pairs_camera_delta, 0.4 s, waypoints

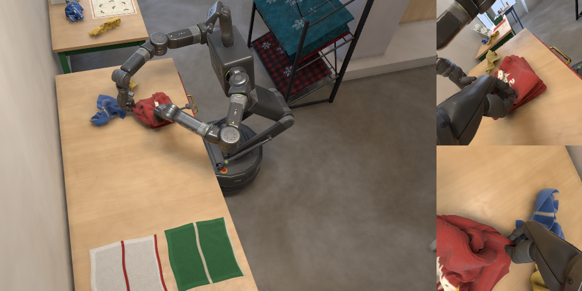R -450 -208 2112, 47 23 85, -69 70 19, 0, tips 17 49 121, 20 60 126, 4 52 124, -13 50 122, -28 51 109. L -275 -136 2049, -11 54 84, 46 77 -44, 0, tips 18 -51 120, 29 -56 125, 5 -54 124, -12 -51 121, -27 -53 110. Base. Camera 2383, 6 -62 -78

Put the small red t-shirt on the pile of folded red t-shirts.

R: position x=+11 y=-23 z=-12 rotation rx=-12.0 ry=-14.1 rz=+11.2 thumb thumb_x=+3 thumb_y=+26 thumb_z=-16 index index_x=+0 index_y=-25 index_z=-11 middle middle_x=+1 middle_y=-8 middle_z=-4 ring ring_x=+0 ring_y=+0 ring_z=+0 little little_x=+0 little_y=+0 little_z=+0 | L: position x=+0 y=+0 z=+0 rotation rx=-0.1 ry=+0.0 rz=+0.0 thumb thumb_x=+2 thumb_y=-22 thumb_z=-14 index index_x=-10 index_y=+20 index_z=-10 middle middle_x=+0 middle_y=+7 middle_z=-3 ring ring_x=+0 ring_y=+0 ring_z=+0 little little_x=+0 little_y=-1 little_z=+0 | base forward=+0 left=+0 turn_left=+0.0
